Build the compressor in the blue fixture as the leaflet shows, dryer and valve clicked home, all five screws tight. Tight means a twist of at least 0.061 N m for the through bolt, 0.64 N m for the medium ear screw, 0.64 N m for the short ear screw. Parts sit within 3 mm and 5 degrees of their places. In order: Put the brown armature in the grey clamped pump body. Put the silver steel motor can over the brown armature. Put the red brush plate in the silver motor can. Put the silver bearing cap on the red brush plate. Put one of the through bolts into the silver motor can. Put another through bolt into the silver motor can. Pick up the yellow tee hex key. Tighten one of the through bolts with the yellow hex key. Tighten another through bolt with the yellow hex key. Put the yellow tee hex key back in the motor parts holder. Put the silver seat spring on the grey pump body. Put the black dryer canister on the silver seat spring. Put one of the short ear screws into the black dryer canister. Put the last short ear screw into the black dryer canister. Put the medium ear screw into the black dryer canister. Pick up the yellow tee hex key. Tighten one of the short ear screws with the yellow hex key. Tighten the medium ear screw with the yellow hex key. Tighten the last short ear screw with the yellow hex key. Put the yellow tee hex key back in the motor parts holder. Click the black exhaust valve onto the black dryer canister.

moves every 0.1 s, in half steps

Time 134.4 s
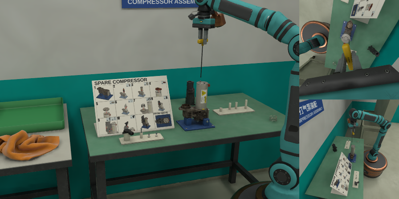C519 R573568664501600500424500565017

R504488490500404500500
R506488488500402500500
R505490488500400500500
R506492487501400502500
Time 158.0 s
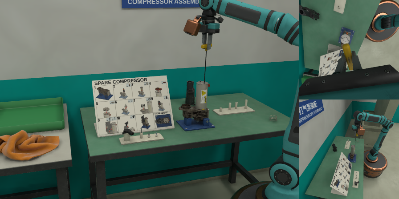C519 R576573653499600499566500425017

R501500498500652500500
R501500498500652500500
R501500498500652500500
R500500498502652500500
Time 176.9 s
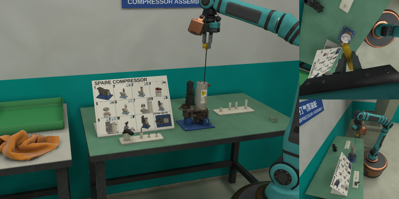C519 R576572653499600500590501457017

R503498501499348498500
R502498500500362498500
R500500500500402498500
hold
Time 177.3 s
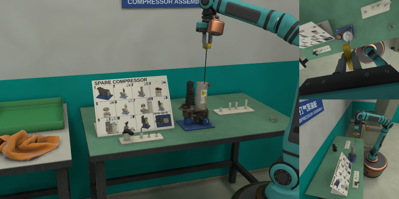C519 R576572653500600499596501529017

R501498498500478500500
hold
hold
hold
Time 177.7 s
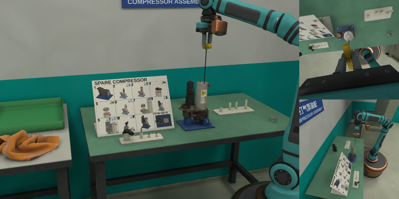C519 R576572653500600499593500538017

R503504499
R503510499
hold
hold
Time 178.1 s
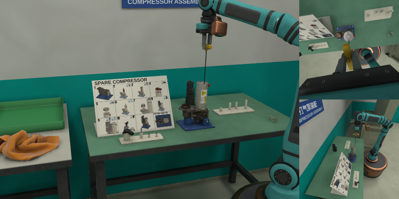C519 R576574653500600499593500538017

hold
R503500499500544500500
R503500497500590500500
R503500497500630500500
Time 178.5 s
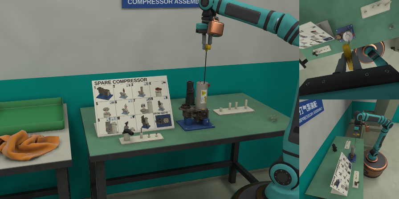C519 R576574653500600499599500514017

R503500497500644500500
R502500498500650500500
R502500498500650500500
R501500497500652500500
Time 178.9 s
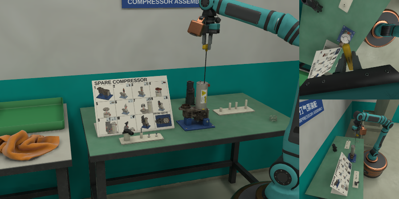C519 R576574653499600499579500439017

R501500497500652500500
R503500497500652500500
R501500498500652500500
R501500498500652500500
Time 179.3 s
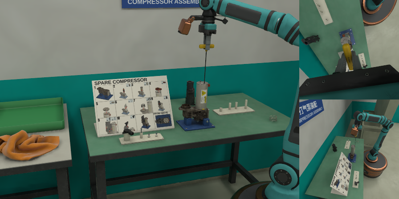C519 R576574653499600500511500401017

R500500498500652500500
R500500498502652498500
R502500498502652500500
R502500499502652499500
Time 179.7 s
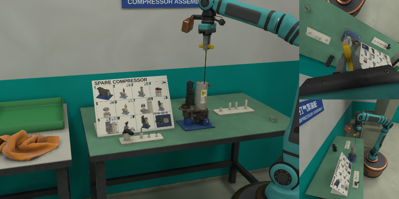C519 R576574653499600500443500418017

R502500499500652500500
R503500500500652500500
R502500501501652498500
R502500501501652498500
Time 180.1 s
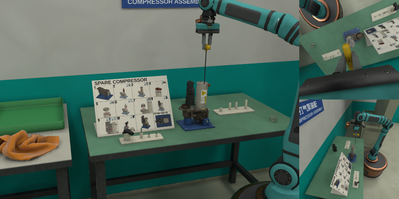C519 R576574653500600501400500494017

R502500500500652498500
R502500500500652498500
R502500500500652498500
R502500499499652498500
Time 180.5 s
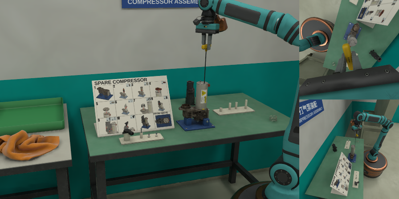C519 R576574653500600500427500568017

R503500500500652500500
R504500498500652500500
R504500500500652500500
R504498499500624500500
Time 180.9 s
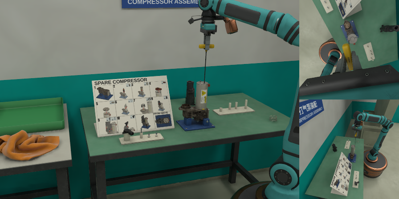C519 R576574653500600500499500600017

R502498500500580500500
R502494500
R502488498500512500500
R501486498500474500500
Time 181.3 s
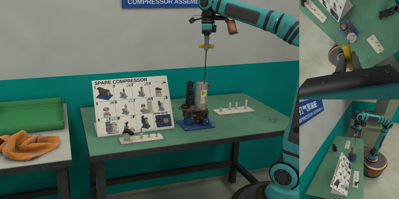C519 R576573653501600499524501597017

R501486498500426500500
R502490498500384500500
R500496500500358500500
R500496498502348500500
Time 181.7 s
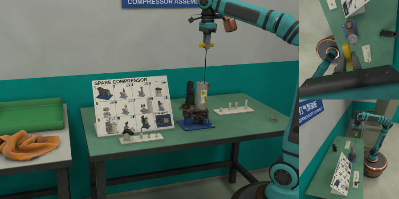C519 R576572653501600499476501597017

R500498498502344500500
R502498496502344501500
R502498497502344501500
R503498497500344500500
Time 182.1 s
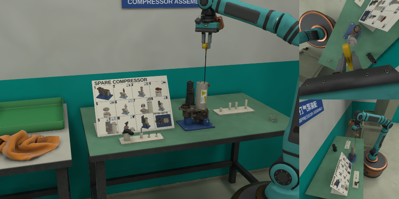C519 R576572653501600501408501539017

R503498496500344500500
R501498498500354500500
R502498498500394502500
R502498498500438502500
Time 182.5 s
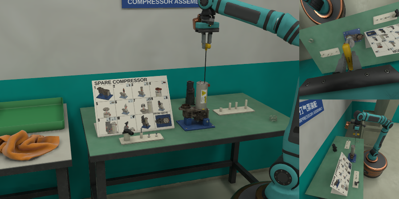C519 R576572653501600501404501473017

hold
hold
hold
hold
R503504499
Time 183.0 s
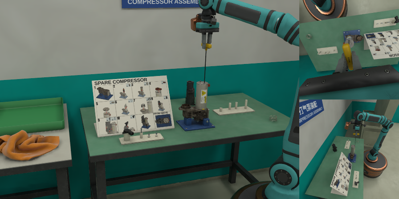C519 R576572653500600501407500462017

R503510499
hold
hold
hold
